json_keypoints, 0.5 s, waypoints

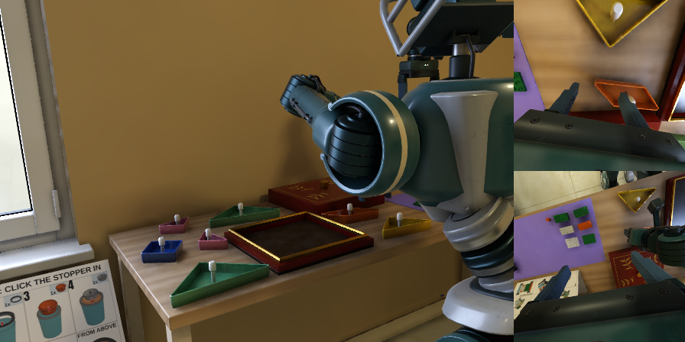R 382 -291 320, 0 0 -100, 0 100 0, 110. L 399 -137 69, 0 0 -100, 24 97 0, 72. Base. Camera -519 725 404, 87 -46 -20, -48 -88 -6
{"right": {"points": [382.3, -291.0, 440.5, 382.3, -355.9, 320.4, 382.3, -225.9, 320.5]}, "left": {"points": [399.2, -136.9, 189.4, 410.2, -92.3, 69.3, 387.8, -181.5, 69.4]}, "base": [0.0, 0.0, 0.000]}

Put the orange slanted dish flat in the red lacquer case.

{"right": {"points": [382.4, -290.8, 440.5, 382.4, -355.7, 320.5, 382.3, -225.7, 320.6]}, "left": {"points": [426.2, -81.9, 189.3, 437.5, -36.4, 69.6, 415.0, -125.6, 68.9]}, "base": [-0.1, 0.1, 0.000]}
